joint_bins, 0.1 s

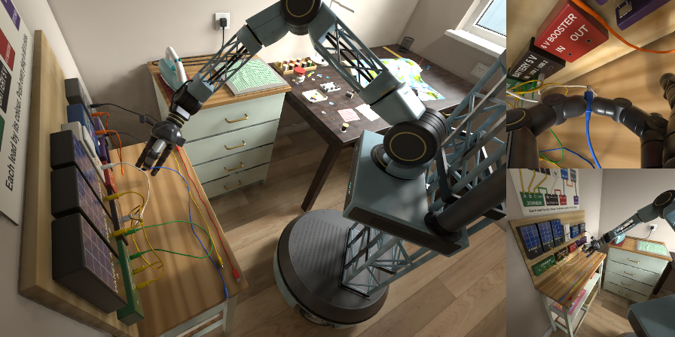R joints 21 62 39 91 -132 -37 -158, 816 304 861, 10 86 -49, 50 -47 -72, 4, tips 0 -17 158, 30 95 176, 0 10 161, -30 95 176. Torso joints 447. Base. Camera 335 702 1519, 18 -64 -75, -92 -37 10

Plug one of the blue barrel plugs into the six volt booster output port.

125 129 127 124 128 128 130 0 128 127 129 128 128 128 128 130 130 128 128 128 128 128 128 128
